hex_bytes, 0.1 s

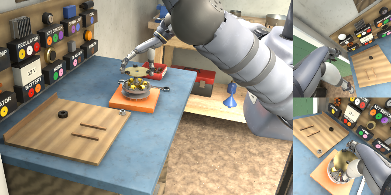R 12 441 1040, -1 97 -25, -100 -2 -5, 95, tips -1 14 125, 21 126 110, 4 121 122, -14 121 116, -30 123 86. L -119 127 789, 0 100 0, 100 0 -8, 96, tips 15 12 123, 21 -106 124, 4 -106 125, -13 -107 122, -28 -104 102. Base. Camera 570, 3 46 89, 100 -6 0

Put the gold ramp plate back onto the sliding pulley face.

7FB8018127E87F27F92B0800800800800800800800800800800800800800800800800800800800800800000800800800800800800800800800800800800800800800800800800
